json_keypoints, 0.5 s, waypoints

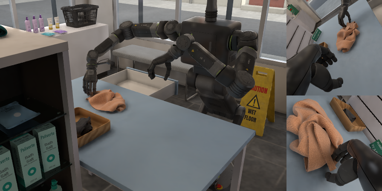R 430 -507 819, 10 8 -99, 78 62 13, 37, tips 16 19 125, 21 71 126, 4 72 125, -12 72 121, -28 73 109. L 405 -52 1021, 3 -8 -100, -34 94 -8, 44, tips 15 -17 124, 21 -76 125, 4 -76 125, -13 -76 122, -27 -79 109. Base. Camera 1556 760 1557, -71 -57 -41, -62 78 0
{"right": {"points": [417.5, -516.7, 937.8, 407.7, -524.3, 815.1, 452.2, -488.9, 822.7], "thumb": [16.1, 19.1, 124.7], "index": [20.9, 71.0, 125.7], "middle": [4.0, 71.9, 125.3], "ring": [-12.4, 72.4, 121.3], "little": [-28.0, 72.9, 109.1]}, "left": {"points": [400.9, -43.1, 1140.8, 394.0, -22.2, 1018.5, 415.7, -82.7, 1023.9], "thumb": [14.6, -16.7, 123.9], "index": [21.2, -76.0, 125.4], "middle": [3.7, -76.4, 125.2], "ring": [-12.6, -76.3, 121.9], "little": [-27.4, -78.6, 109.3]}, "base": [0.0, 0.0, 0.000]}

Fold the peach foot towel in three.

{"right": {"points": [417.3, -516.7, 936.3, 415.1, -518.2, 814.9, 444.4, -494.9, 819.9], "thumb": [15.3, 29.1, 124.8], "index": [21.0, 59.0, 125.8], "middle": [4.1, 62.1, 125.3], "ring": [-12.4, 64.7, 121.3], "little": [-27.5, 63.2, 109.1]}, "left": {"points": [401.4, -42.9, 1140.9, 394.3, -22.1, 1018.6, 416.0, -82.5, 1024.0], "thumb": [14.8, -16.2, 123.9], "index": [20.7, -75.8, 125.6], "middle": [3.8, -75.8, 124.9], "ring": [-12.6, -76.4, 122.0], "little": [-27.7, -78.2, 109.3]}, "base": [-0.2, 0.1, 0.000]}
